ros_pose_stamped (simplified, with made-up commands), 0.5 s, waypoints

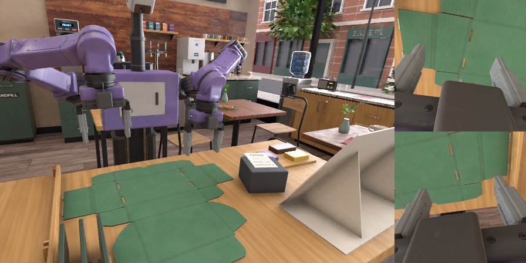R 527 -179 195, -1 4 -100, 3 -100 -4, 90. L 532 93 120, 1 -5 -100, 4 -100 5, 94. Base. Camera 1132 -217 401, -85 41 -31, 42 91 5
right_pose: {position: {x: 0.5272, y: -0.1792, z: 0.1949}, orientation: {x: -1.000, y: -0.017, z: 0.003, w: 0.018}}
right_gripper: {position: 0.0900}
left_pose: {position: {x: 0.5320, y: 0.0933, z: 0.1203}, orientation: {x: 0.999, y: 0.022, z: 0.002, w: 0.027}}
left_gripper: {position: 0.0940}
base: {forward: 0.0000, left: 0.0000, turn_left: 0.000}

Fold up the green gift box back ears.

right_pose: {position: {x: 0.5444, y: -0.1801, z: 0.1211}, orientation: {x: -0.999, y: -0.026, z: 0.001, w: 0.027}}
left_pose: {position: {x: 0.5316, y: 0.0932, z: 0.1206}, orientation: {x: 0.999, y: 0.022, z: 0.002, w: 0.027}}
base: {forward: 0.0001, left: 0.0000, turn_left: 0.000}
